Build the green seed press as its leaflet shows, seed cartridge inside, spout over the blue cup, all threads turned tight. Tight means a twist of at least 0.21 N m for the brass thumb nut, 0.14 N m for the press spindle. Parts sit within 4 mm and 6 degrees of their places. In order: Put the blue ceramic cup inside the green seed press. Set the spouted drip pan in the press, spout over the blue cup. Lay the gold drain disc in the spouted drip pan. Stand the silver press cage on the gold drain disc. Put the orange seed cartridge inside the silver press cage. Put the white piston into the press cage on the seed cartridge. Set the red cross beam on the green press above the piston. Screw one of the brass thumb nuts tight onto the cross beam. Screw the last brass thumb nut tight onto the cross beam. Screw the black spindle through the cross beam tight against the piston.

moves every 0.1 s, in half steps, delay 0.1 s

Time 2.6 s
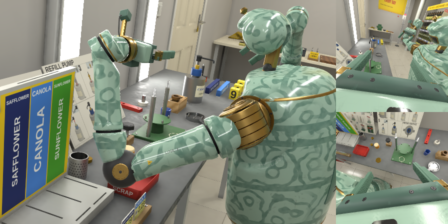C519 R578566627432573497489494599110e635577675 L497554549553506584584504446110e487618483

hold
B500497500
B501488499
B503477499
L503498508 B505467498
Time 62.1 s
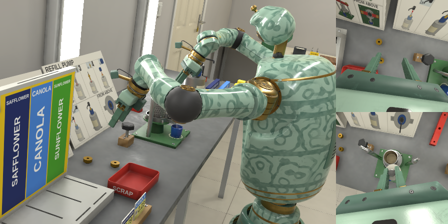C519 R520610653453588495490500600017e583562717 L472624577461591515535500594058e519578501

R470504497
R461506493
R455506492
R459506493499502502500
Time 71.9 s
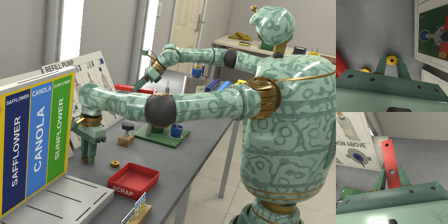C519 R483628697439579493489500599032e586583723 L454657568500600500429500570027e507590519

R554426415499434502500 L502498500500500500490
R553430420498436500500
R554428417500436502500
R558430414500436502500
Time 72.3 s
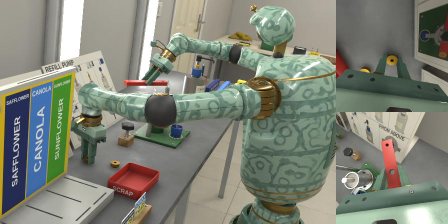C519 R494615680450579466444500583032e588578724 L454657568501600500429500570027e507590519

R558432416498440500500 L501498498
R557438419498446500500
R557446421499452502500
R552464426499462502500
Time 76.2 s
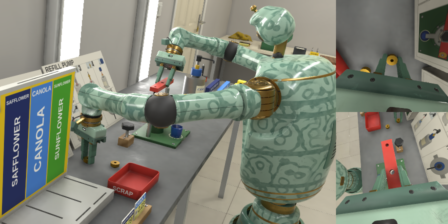C519 R507609651479579442406500534032e581577718 L454657568501600500429500570027e507590519

R504506501
R504506499
R502504500
R502504500e502498501
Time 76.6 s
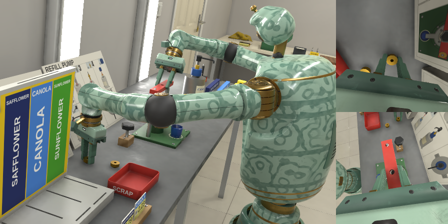C519 R508611651479579442406500534032e581578719 L454657568501600500429500570027e507590519

R502506500e502500501
R502504501e502502501
R502504501e503504503
R502506501e500504502 Le500494500
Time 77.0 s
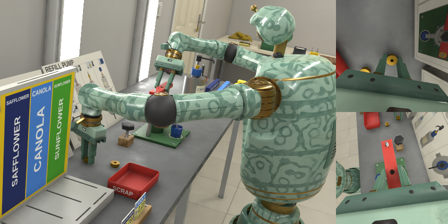C519 R508613651479579442406500534032e581579719 L454657568501600500429500570027e507590519

R502506500
R502504500
hold
R502496500
hold
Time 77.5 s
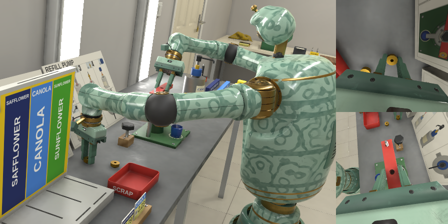C519 R508614651479579442406500534032e581579719 L454657568501600500429500570027e507589519

hold
hold
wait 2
R502498500500500500524
hold
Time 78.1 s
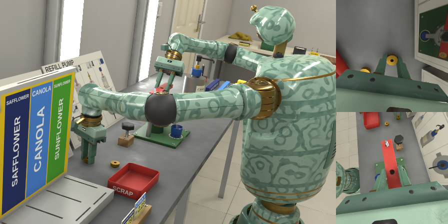C519 R508614651479578442406500534049e581579719 L454657568501600500429500570027e507589519

R502500500
hold
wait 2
R507482511 L500480500
R510466524500502500500 L500464502
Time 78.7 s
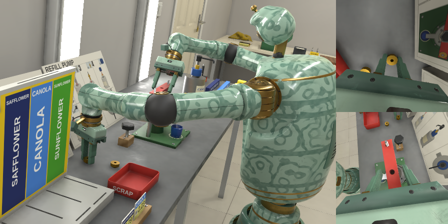C519 R508614651479579442406500534056e582579719 L454657568501600500429500570027e507589519

R516460539500510500500 L507460511
R522466548502522500500 L511466522500498500500
R530474567505540497500 L520468540500494500500
R538480583507556496500 L527464559500490500500
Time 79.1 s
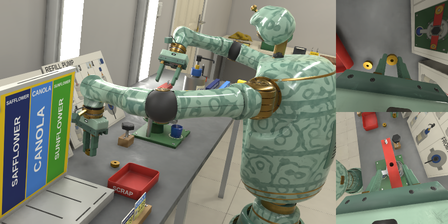C519 R511606660472579445411500545056e591574726 L455649571500600500428500569027e506586520

R546490596509570494500 L535460576500486500500
R550498597508580492500 L539460585500484500500
R553504594508586490500 L540460589500482500500
R554508590506584490500 L538460590500482500500
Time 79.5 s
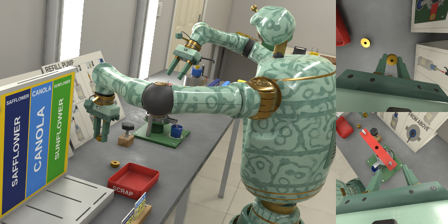C519 R521605681453583470447500585056e610571734 L463641587500600500421500561027e503583528

R557510591504586489500 L538458590500480500500
R561512592503586487500 L538458590500478500500
R561512590501580487500 L537456588500476500500
R560510588502574489500 L537456588500476500500
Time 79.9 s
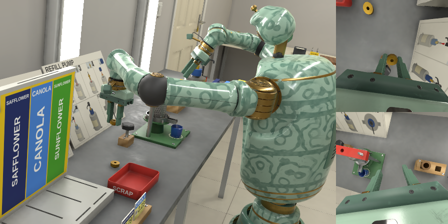C519 R534607700452588503507501600056e623569737 L471632607500600500412500547027e499580542

R556508579500560492500 L537456588500476500500
R547506567500548492500 L538452590500474500500
R534506549501532494500 L537452586500474500500
R525504535499520496500 L537452586502474501500
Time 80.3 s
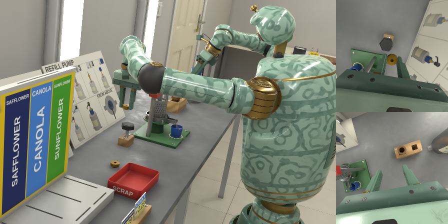C519 R545609716461590520547500588056e630570738 L480622626500600500405500530027e499576559

R515500519 L539450585502474501500
L541450587500476500500
L541452585500478500500
L543454584500478502500
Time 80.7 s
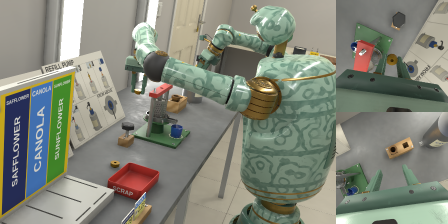C519 R548609719463591522552500586056e632570738 L488612645501600500401501511027e503570577

L549454583500478502500
L553460582500480502500
L558470581502480500500
L559480574502484501500
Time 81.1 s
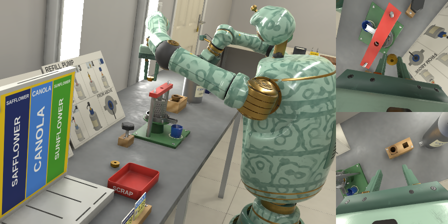C519 R548609719464591522552500586056e632570738 L499603662500600499400500495027e513564595

L554490563502488501500
L549498552500490500500
L537500536500494500500
L524500525500496502500
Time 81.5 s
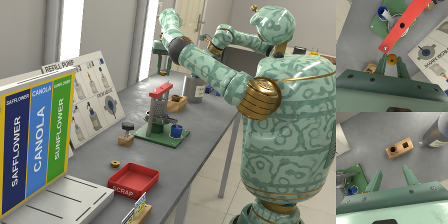C519 R548609719464591522552500586056e632570738 L511602675500600500401500486027e522564606

L513500513
L508500506
L504500501502500500500
L502498500
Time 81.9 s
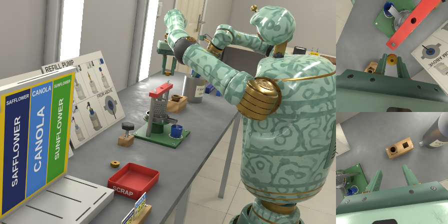C519 R548609719464591522552500586056e632570738 L513602678500600500401500485027e524564608

hold
hold
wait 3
R500500498
hold
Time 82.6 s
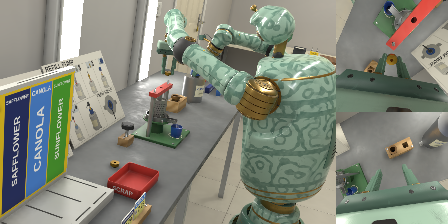C519 R547609719464591522552500586056e632570738 L513602678500600501401500485027e524564608

hold
R500498500
hold
L501498498
L505498485500506500500
L508498473500512500500
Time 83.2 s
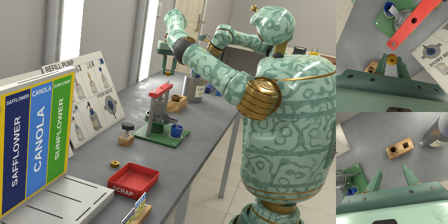C519 R547609720464591522552500586056e632570738 L514602677500600501401500486027e522564606

L509500467500514500500
L507504470500512500500
L507508476500508500500
L505510485500506498500
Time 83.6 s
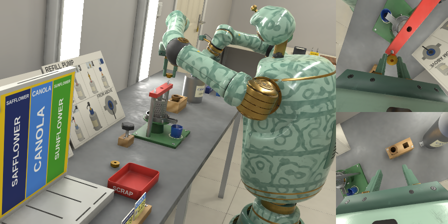C519 R547609719463591522552500586056e632570738 L515603671499600501400499495027e516565599

L502506493
hold
hold
hold
L501502498
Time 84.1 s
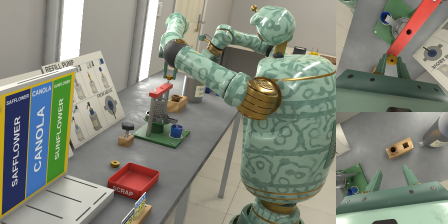C519 R547609719464591522552500586056e632570738 L515604670500600501400500496027e515566599

L502506500
L500508500
L500508500
L501510498
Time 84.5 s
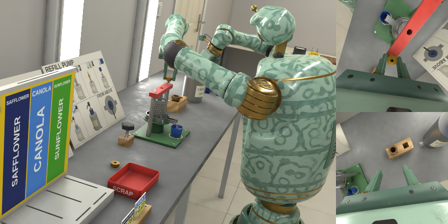C519 R547609719464591522552500586056e632570738 L515606670500600501400500496027e515567599

L501510498500500502500
L500508500
L500506500500500500500
L502508500
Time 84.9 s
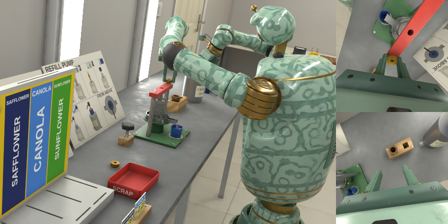C519 R547609719463591522552500586056e632570738 L515608670499600501400499496027e515568599

L502510500
L500500500
hold
hold
hold
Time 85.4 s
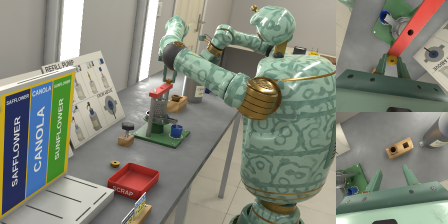C519 R547609719464591522552500586056e632570738 L515608670499600501400499496027e515568599

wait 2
L502498500500506500500
L502498500500518500500
L502498500500556500500
L502498500500596500500
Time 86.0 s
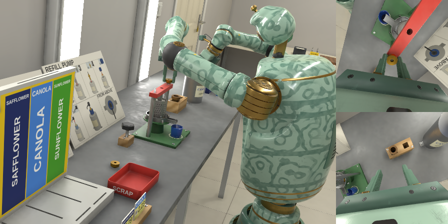C519 R547609719464591522552500586056e632570738 L515608670499600501400499508027e515567598

L500498500500612500500
L500498500500614500500
L502498500500616500500
L502498500500618500500
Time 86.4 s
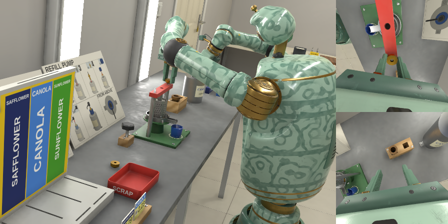C519 R547609719464591522552500586056e632570738 L515608670500600501438499579027e515564598

L502500500500618500500
L502500500500616500500
L502500500500616500500
L502500500500616500500
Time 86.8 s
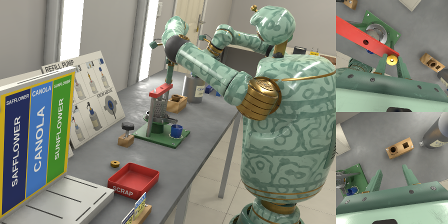C519 R547609719464591522552500586056e632570738 L515608671499600501521499598027e516561598

L502500500500618500500
L502500500500618500500e502496500
L502500500500616500500
L502500500500616500500
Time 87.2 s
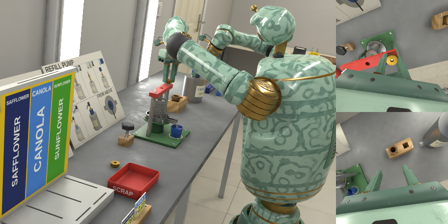C519 R547609719464591522552500586056e632570738 L515608671499600501588500547027e517559598

L502500500500616500500
L504500499500616500500
L503500497500618500500
L503500497500616500500
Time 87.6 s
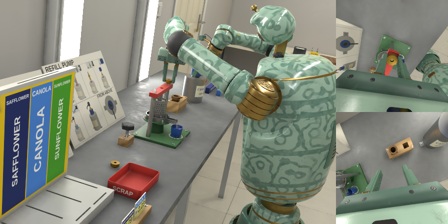C519 R547609719464591522552500586056e632570738 L515608671499600501593501463027e518557598

L501500498500616500500
L501500498500618500500
L501500498500618500500
L501500498500618500500
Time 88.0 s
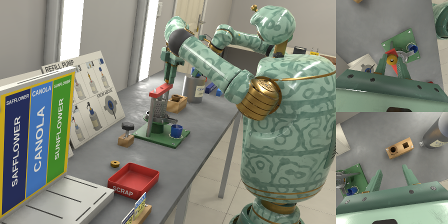C519 R547609720464591522552500586056e632570738 L515608671499600501531501405027e518555597

L501500498500616500500
L501500498500610500500
L501500498500582500500e498504499
L501500498500550500510
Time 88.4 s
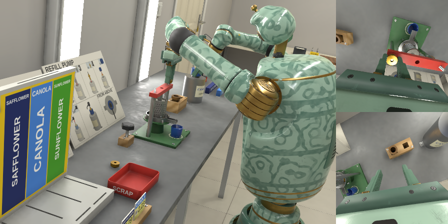C519 R547609720464591522552500586056e632570738 L515608671499600501452500412027e518555597

L501500498500516500500
L500498500500482500500
L500498500500442500500
L500498500500406500500
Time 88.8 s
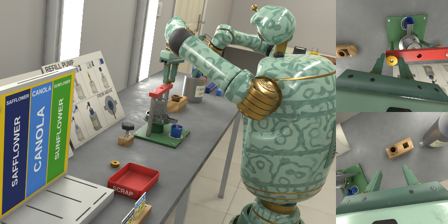C519 R547609719464591522552500586056e632570738 L515608670499600501449500414037e518555597

L500498500500390500500
L500498500500388500500
L502500500500388500500
L502500500500390500500
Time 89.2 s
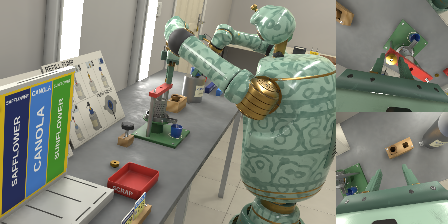C519 R547609719464591522552500586056e632570738 L515608671499600501527501404037e518556598

L501500498500390500500
L500498498500390500500
L500498500500388500500
L502498500500390502500e494514501
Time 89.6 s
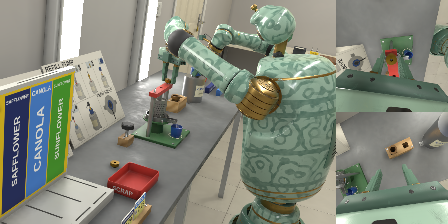C519 R547609719464591522552500586056e632570738 L515608670500600501589500455037e518557598

L502500500499388502500
L500500500500388500500
L500498500500388500500
L501498498500390500500
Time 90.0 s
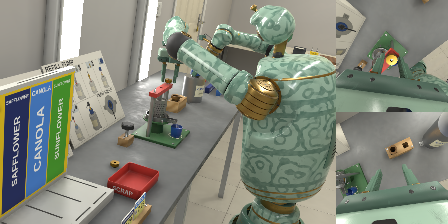C519 R547609719464591522552500586056e632570738 L515608671500600500593500536037e517560598

L501500498500390500500
L502500500500390500500
L500498500500388502500
L500498500499388502500
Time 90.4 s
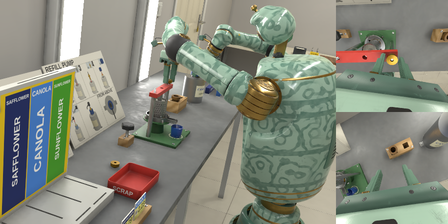C519 R547609719464591522552500586056e632570738 L515608671500600501537499593037e516561598

L501498498500386500500
L502500500500388500500
L500500500500390500500
L502500500500390500500
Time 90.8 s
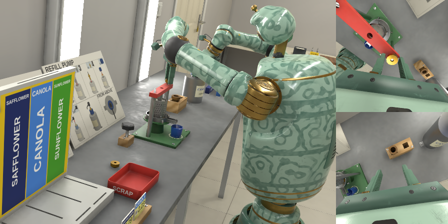C519 R547609719464591522552500586056e632570738 L515608671499600501456499590037e516563598

L501498498500388500500
L500498498500390500500e497518503
L500500500500390500500
L502500500500396500500
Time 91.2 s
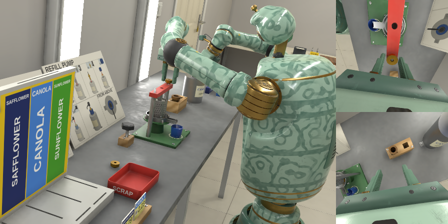C519 R547609719464591522552500586056e632570738 L515608670499600501404499528037e515567598

L502498500500434500500
L502498500500476500500
hold
hold
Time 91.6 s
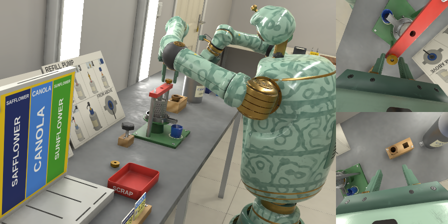C519 R547609719464591522552500586056e632570738 L515608671499600501401500488037e515568599

L500498498500506500484
L500498498500520500500
L502498500500558500500
L502498500500596500500
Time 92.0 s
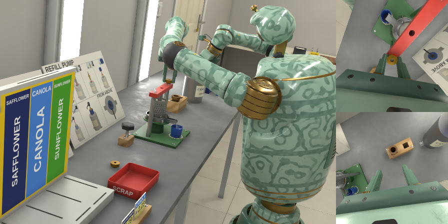C519 R547609719464591522552500586056e632570738 L515608671499600501400499500027e515567599

L502498500500616500500
L501500498500618500490
L501500498500618500500
L501500498500620500500
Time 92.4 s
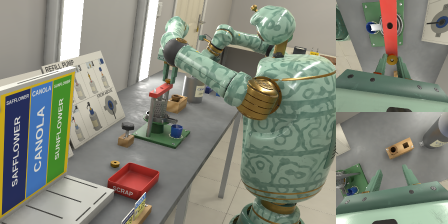C519 R547609719464591522552500586056e632570738 L515608671499600501434499575027e515563598

L502500500500618500500
L502500500500620500500
L502500500500620500500e502494500
L501500498500620500500
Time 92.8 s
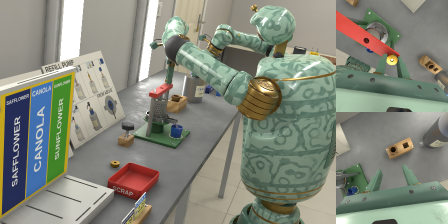C519 R547609719464591522552500586056e632570738 L515608671499600501516499599027e516561598

L501500498500620500500
L501500498500618500500
L502500500500618500500
L502500500500618500500
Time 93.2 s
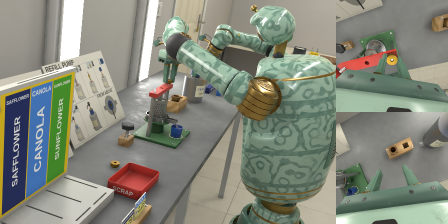C519 R547609719464591522552500586056e632570738 L515608671499600501587500550027e517559598

L502500500500618500500
L501500498500618500500
L501500498500620498500
L501500498500620500500
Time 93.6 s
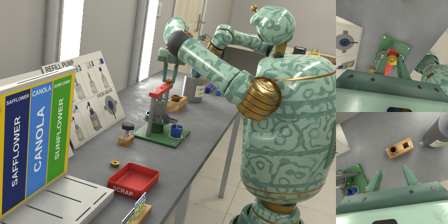C519 R547609720464591522552500586056e632570738 L515608671499600501594501465027e518557597

L501500498500618500500
L501500498498618500500
L501500498500618500500
L501500498500620500500e499502504
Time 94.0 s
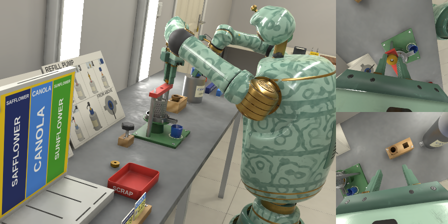C519 R547609720464591522552500586056e632570738 L515608671499600501532501405027e518555597

L501500498498618500500
L501500498500614500500
L501500498500584500500
L501500498498552500510
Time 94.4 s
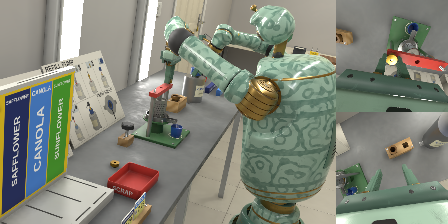C519 R547609720464591522552500586056e632570738 L515608671499600501451501413027e518555597

L501500498498516500500
L501500498500482500500
L500498500500440500500
L500498500500406500500
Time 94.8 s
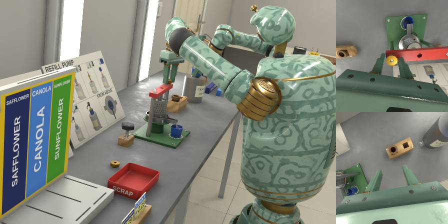C519 R547609719464591522552500586056e632570738 L515608670499600501449500414037e518555597

L502498500500392500500
L502498500500388500500
L502498500500390500500
L502500500500388500500
